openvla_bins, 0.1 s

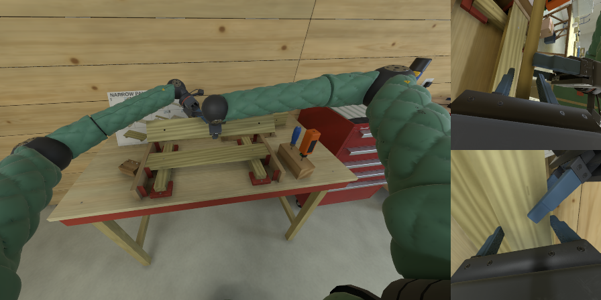R -53 -109 683, -10 10 99, -10 -99 9, 95. L -86 -129 697, 68 73 0, 11 -9 -99, 46. Base. Head -9 39. Camera 551, 0 -77 -64

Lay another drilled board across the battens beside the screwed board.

128 128 128 128 128 128 185 128 128 128 128 128 128 106 128 128 128 128 128
